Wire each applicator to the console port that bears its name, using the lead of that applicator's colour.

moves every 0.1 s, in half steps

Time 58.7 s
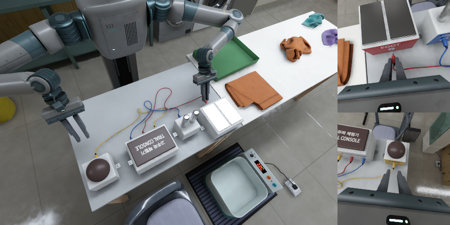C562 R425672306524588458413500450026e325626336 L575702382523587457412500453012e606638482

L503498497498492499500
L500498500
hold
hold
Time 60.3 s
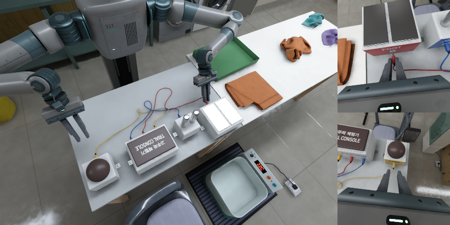C562 R425672306524588458413500450026e325626336 L576702380525587457413500450012e606638480

L509496488
L510498483
L511498479500500500500
L516498472
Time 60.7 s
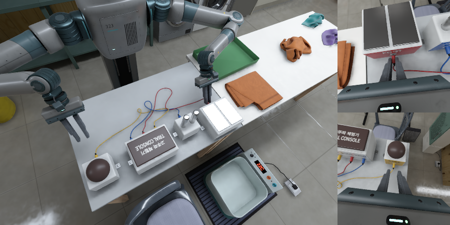C562 R425672306524588458413500450026e325626336 L577702378524587456413500451012e606638479

L520498464
L519498469
L515498478
L508498492
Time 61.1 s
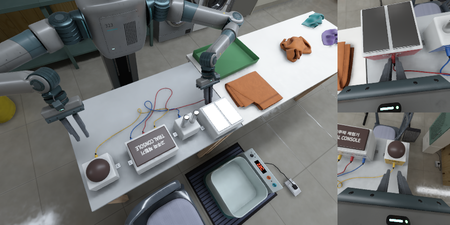C562 R425672307524588458413500450026e325626336 L578702376523588459413500451012e606638476

L501498504
L499498506
hold
hold
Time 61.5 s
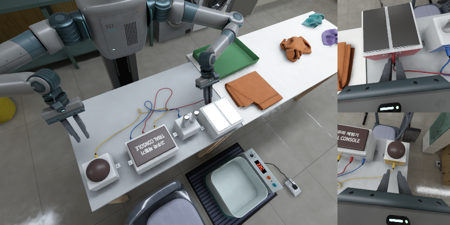C562 R425672306524588458413500450026e325626336 L578702376524587457413500451012e606638478

hold
hold
hold
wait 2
L501498504
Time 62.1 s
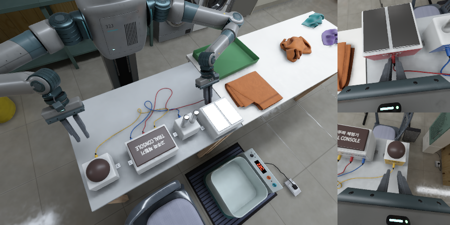C562 R425672306524588458413500450026e325626336 L578702376524587457413500451012e606639478

hold
hold
L499498506500500500514
hold
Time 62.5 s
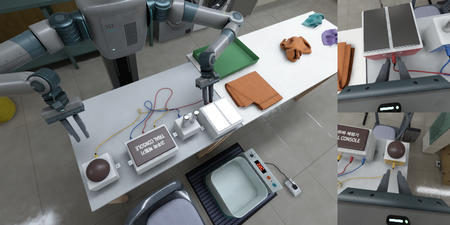C562 R425672306524588458413500450026e325626336 L578702377524587457413500451026e606638479

L499498504
hold
L499496502
L497492503
L487478507e501488494
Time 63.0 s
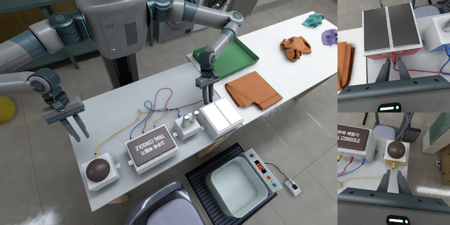C562 R425672306524588458413500450026e325626336 L578701377524587457413500451026e606638479

L471456509e503478485
L445440503
L415432489
L393436472
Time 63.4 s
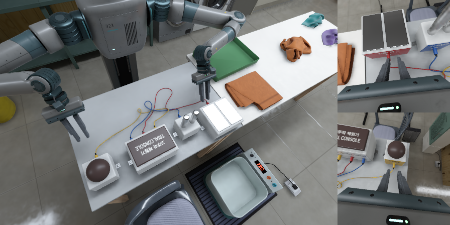C562 R425672306524588458413500450026e325626336 L569693377524587456413499451026e606635474

L381444458
L377456449
L376466443
L377472439
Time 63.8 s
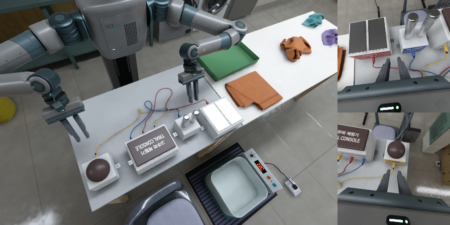C562 R425672306524588458413500450026e325626336 L550686368524587457413500451026e603634450

L376476435
L375482433
L375486431e418476343
L376492429e410466353
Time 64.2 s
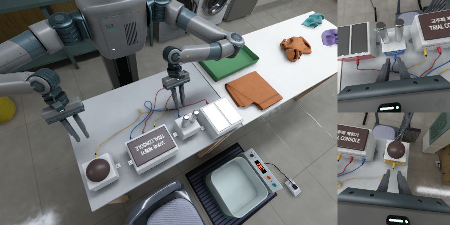C562 R425672306524588458413500450026e325626336 L530683357524587457413500451026e592633423

L380498428e404462364
L382506427e403454377
Re501498498 L384516427e400468388
L395526428498500500500
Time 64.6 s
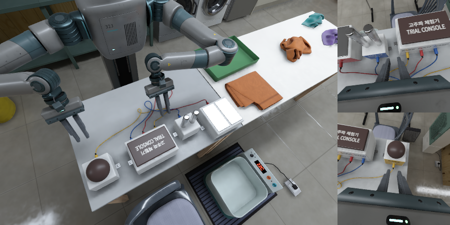C562 R425672306524588458413500450026e325626336 L511685345525587457413500450026e577626402

L412538432
L436546447
L460548462
L480538478
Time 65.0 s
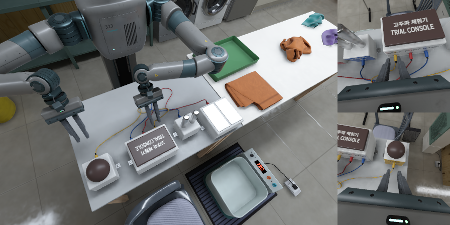C562 R425672306524588458413500450026e325625336 L501692336525587457413500450026e565629392

L493524489
L499512496
L500504502500500500500
hold
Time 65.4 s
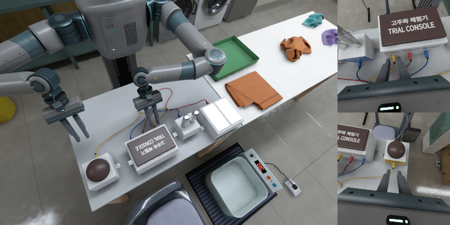C562 R425672306524588458413500450026e325625336 L500694335525587457413500450026e564632391

hold
L503510497
L504522493
L508534490
L509538488
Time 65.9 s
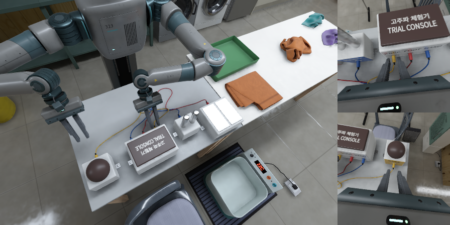C562 R425672306524588458413500450026e325625336 L501697334525587457413500450026e564633391

L508532490
L505524495
L503512497
hold
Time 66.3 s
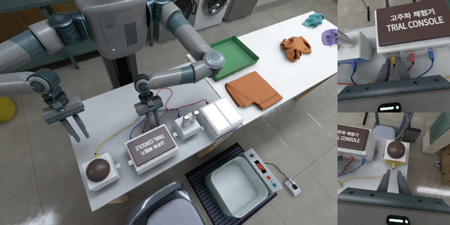C562 R425672306524588458413500450026e325625336 L502702332525587457413500450026e564636392

hold
hold
L500498502500500500474
hold
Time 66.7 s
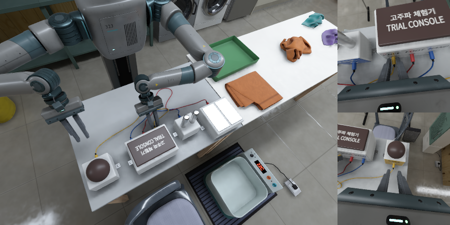C562 R425672306524588458413500450026e325625336 L502702332525587457413500450013e564636392

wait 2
L502498501
L508498490
L515498478
L517498475498500500500
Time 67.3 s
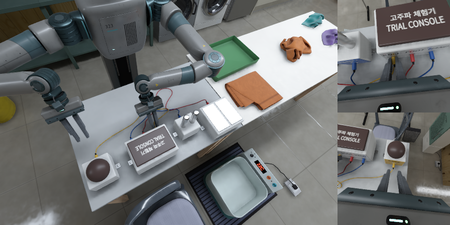C562 R425672306524588458413500450026e325625336 L502702332524587458413501451012e564636392

L515498478
L508498490
L500498502
L499498504
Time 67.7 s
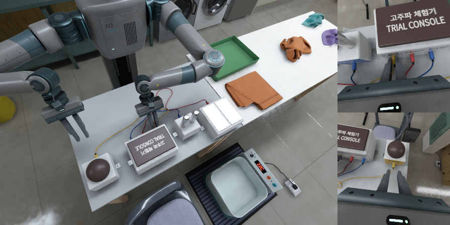C562 R425672306524588458413500450026e325625336 L502702332524588459413500450012e564636392

hold
hold
hold
L500498502
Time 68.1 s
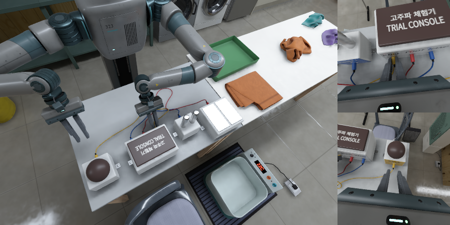C562 R425672306524588458413500450026e325625336 L502702332525587457413500450012e564636392

hold
L500498502500500500533
hold
hold
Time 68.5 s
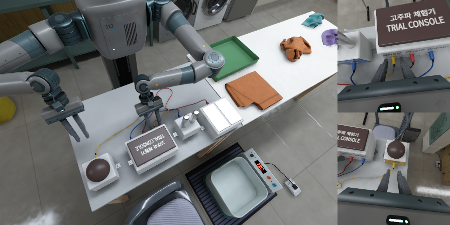C562 R425672306524588458413500450026e325625336 L502702332525587457413500450043e564636392

hold
L499496506
L498490509
L492470518
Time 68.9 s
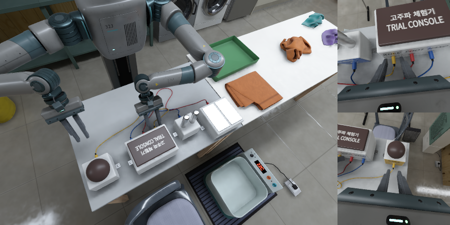C562 R425672306524588458413500450026e325625336 L502701333525587457413500450045e564636392

L484440535
L473416552
L464404564e486426485
L464408566e480398484
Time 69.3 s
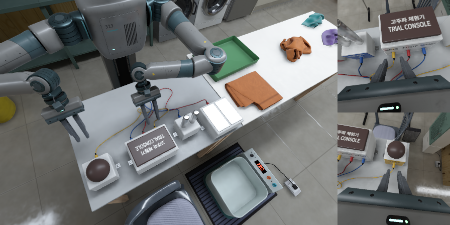C562 R425672306524588458413500450026e325625336 L497689340525587457413500451045e563629390

L469422559e481384488
L477442549e484402493
L485464532500500500500e487436497
L492480518e491468498
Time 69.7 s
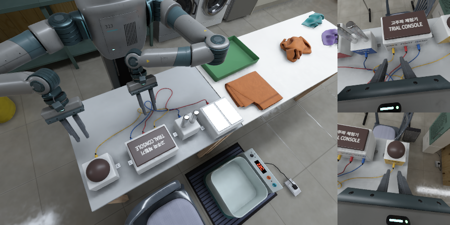C562 R425672306524588458413500450026e325625336 L493680347525586456413500451045e560613389

Le498492499
L499496504
hold
hold
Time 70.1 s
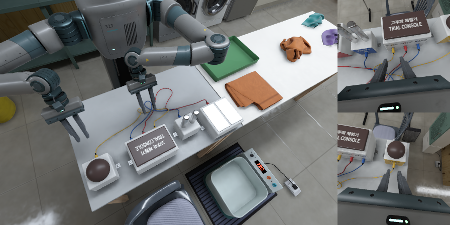C562 R425672306524588458413500450026e325625336 L493680347525587456413500451045e560612389

hold
hold
hold
hold
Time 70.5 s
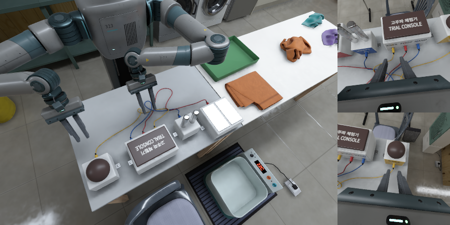C562 R425672306524588458413500450026e325625336 L493680347525587456413500451045e560612389

hold
hold
hold
hold
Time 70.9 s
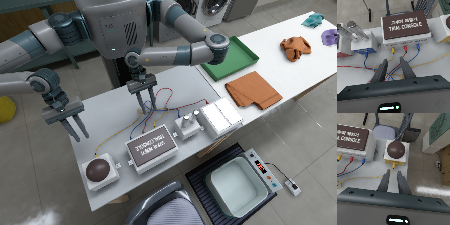C562 R425672306524588458413500450026e325625336 L493680347525587457413500451045e560612389

done
